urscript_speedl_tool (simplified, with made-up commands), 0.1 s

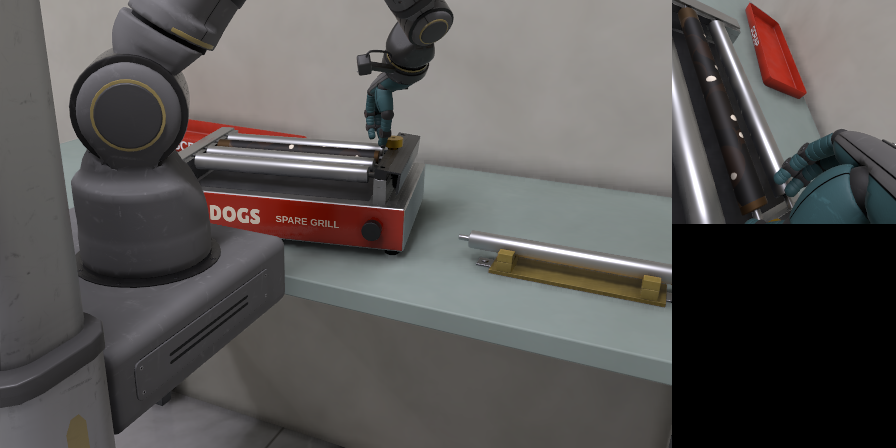R 72 255 1026, 0 100 0, -28 0 96, 36, tips 18 17 104, 18 66 105, 3 66 105. Base. Camera 398, 0 36 93, 100 -1 0

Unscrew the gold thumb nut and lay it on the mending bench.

speedl(in_tool([-0.065, 0.026, -0.005, 0.00, 0.00, 0.00]), a=5)
rq_move(114)
set_thumb([-0.011, -0.020, 0.002])
set_index([0.000, 0.000, 0.000])
set_middle([0.000, 0.000, 0.000])
set_base([0.000, 0.000, 0.00])
